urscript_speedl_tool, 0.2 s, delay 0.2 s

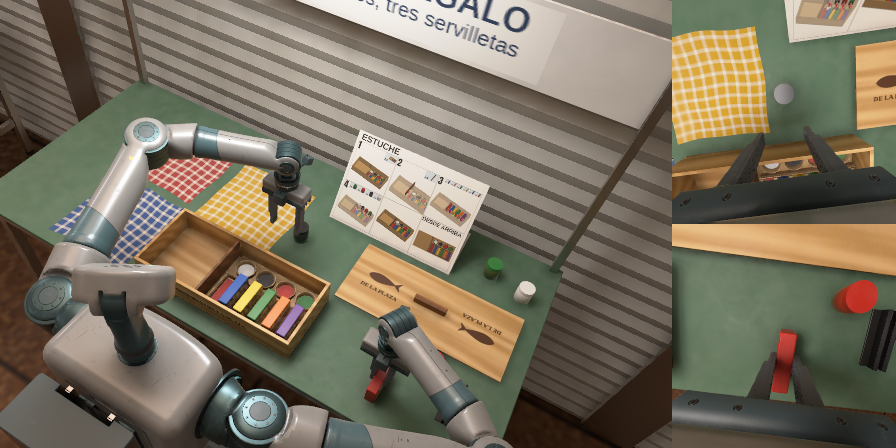R 224 1340 620, 0 100 0, 86 0 -51, 27. L -41 1253 1036, 0 100 -1, 87 0 -49, 70. Base. Camera 1390, 6 77 64, 100 -8 0

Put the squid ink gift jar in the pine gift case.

speedl(in_tool([0.000, 0.000, 0.000, 0.00, 0.00, 0.00]), a=5) # right
rq_move(214) # right
speedl(in_tool([0.081, 0.008, 0.082, 0.00, 0.00, 0.00]), a=5) # left
rq_move(115) # left
set_base([0.000, 0.000, 0.00])
